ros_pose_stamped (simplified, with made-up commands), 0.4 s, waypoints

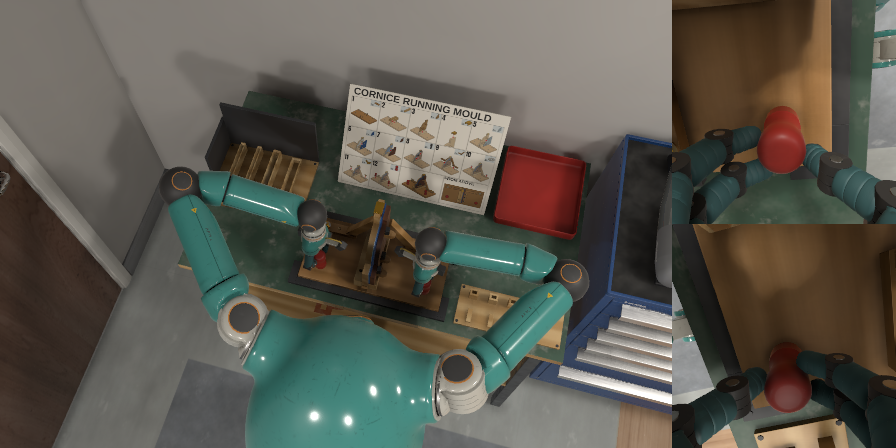R 363 -111 76, 0 0 -100, 98 -17 0, 23, tips 0 -20 145, 12 17 146, -12 23 147. L 361 171 75, 0 1 -100, -99 13 0, 22, tips 0 20 144, 12 -23 147, -12 -14 145. Base. Camera -292 -128 1718, 41 15 -90, 28 -96 -3
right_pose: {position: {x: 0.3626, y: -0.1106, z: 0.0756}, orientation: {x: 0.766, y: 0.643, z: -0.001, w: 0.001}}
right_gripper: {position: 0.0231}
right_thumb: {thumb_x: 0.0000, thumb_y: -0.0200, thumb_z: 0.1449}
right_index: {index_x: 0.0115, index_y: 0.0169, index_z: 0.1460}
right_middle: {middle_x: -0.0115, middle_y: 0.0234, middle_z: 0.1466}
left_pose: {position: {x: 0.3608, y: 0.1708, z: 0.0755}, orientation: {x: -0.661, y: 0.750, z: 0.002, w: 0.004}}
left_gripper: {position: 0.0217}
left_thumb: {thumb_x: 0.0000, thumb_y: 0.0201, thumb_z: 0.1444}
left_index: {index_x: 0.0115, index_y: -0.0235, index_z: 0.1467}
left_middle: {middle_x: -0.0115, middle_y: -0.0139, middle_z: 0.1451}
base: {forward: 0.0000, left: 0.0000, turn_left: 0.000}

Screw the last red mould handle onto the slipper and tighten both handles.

right_pose: {position: {x: 0.3624, y: -0.1126, z: 0.0756}, orientation: {x: 0.766, y: 0.643, z: -0.001, w: 0.001}}
right_gripper: {position: 0.0395}
right_thumb: {thumb_x: 0.0000, thumb_y: -0.0308, thumb_z: 0.1451}
right_index: {index_x: 0.0115, index_y: 0.0298, index_z: 0.1462}
right_middle: {middle_x: -0.0115, middle_y: 0.0308, middle_z: 0.1467}
left_pose: {position: {x: 0.3602, y: 0.1678, z: 0.0759}, orientation: {x: -0.660, y: 0.751, z: 0.002, w: 0.003}}
left_gripper: {position: 0.0387}
left_thumb: {thumb_x: 0.0000, thumb_y: 0.0309, thumb_z: 0.1456}
left_index: {index_x: 0.0115, index_y: -0.0309, index_z: 0.1468}
left_middle: {middle_x: -0.0115, middle_y: -0.0292, middle_z: 0.1463}
base: {forward: 0.0000, left: 0.0001, turn_left: 0.000}
